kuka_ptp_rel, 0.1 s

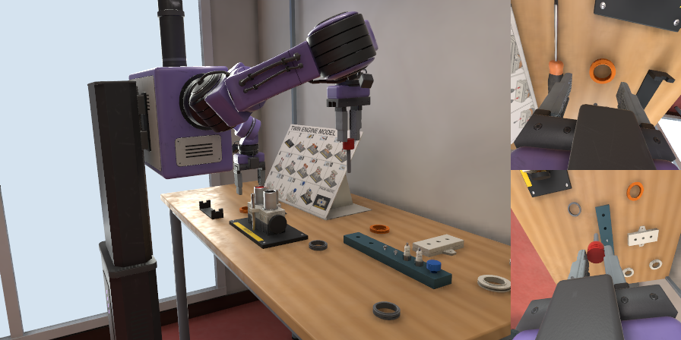R joints 132 65 65 123 -33 -112 2, 405 -242 290, 1 0 -100, 100 -2 1, 27. L joints 97 62 61 137 -80 -86 10, 334 190 78, 1 1 -100, -100 2 -1, 72. Torso joints 793. Base. Camera -248 -1070 416, 42 89 -19, 90 -44 -4

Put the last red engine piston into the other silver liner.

R: PTP_REL {A1 1.07, A2 -3.21, A3 0.86, A4 1.83, A5 1.18, A6 2.54, A7 2.94}
R: GRIP(0.0)
L: PTP_REL {A1 -0.29, A2 -0.35, A3 -0.29, A4 0.10, A5 -0.67, A6 0.26, A7 0.52}
